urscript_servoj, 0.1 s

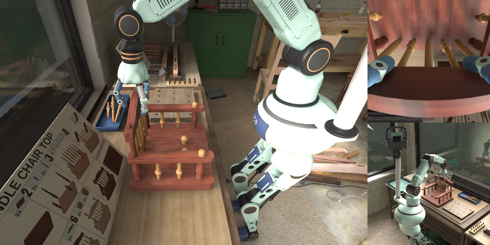R joints -11 34 80 -2 58 -49, 574 113 260, 4 0 -100, 48 87 2, 84, tips 0 -56 146, 49 28 147, -32 19 147. Torso joints 301. Base. Camera 439 707 633, -3 -79 -61, -100 3 1
servoj([-0.1969, 0.6007, 1.3876, -0.0322, 1.0082, -0.8531])
rq_move(104)
set_thumb([0.000, -0.056, 0.146])
set_index([0.049, 0.028, 0.147])
set_middle([-0.032, 0.019, 0.147])
set_torso([0.301])
set_base([0.000, 0.000, 0.0000])

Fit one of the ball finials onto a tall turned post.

servoj([-0.1980, 0.5651, 1.3476, -0.0309, 1.0820, -0.8547])
rq_move(136)
set_thumb([0.000, -0.044, 0.146])
set_index([0.039, 0.022, 0.147])
set_middle([-0.030, 0.018, 0.146])
